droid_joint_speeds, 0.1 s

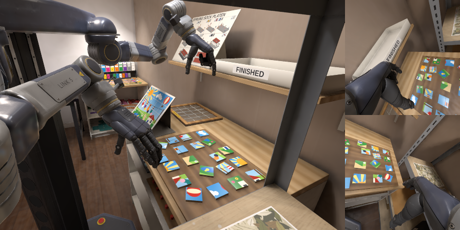R joints 32 77 -96 136 40 -103 98, 343 -80 174, 0 0 -100, 100 0 0, 96, tips 15 -12 123, 21 106 124, 4 106 125, -13 107 122, -28 104 102. L joints 63 89 -55 111 74 -97 41, 461 260 347, 0 0 -100, -100 0 0, 59, tips 15 4 124, 15 -97 125, 6 -44 74, -10 -40 66, -21 -39 60. Torso joints 624. Base. Camera 535 -444 458, -23 89 -39, 97 26 1

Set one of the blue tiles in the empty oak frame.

[-0.01, 0.00, 0.01, 0.00, 0.00, -0.01, 0.00, 0.00, 0.000, 0.000, 0.000, 0.000, 0.000, 0.000, 0.000, 0.000, 0.000, 0.000, 0.000, 0.000, 0.000, 0.000, 0.000, -0.08, -0.31, -0.52, 0.59, -0.45, 0.14, 0.60, 0.54, 0.001, -0.037, -0.035, 0.000, 0.051, -0.061, 0.000, 0.000, 0.000, 0.000, 0.000, 0.000, 0.000, 0.000, 0.000, -0.001, 0.000, 0.000, 0.00]
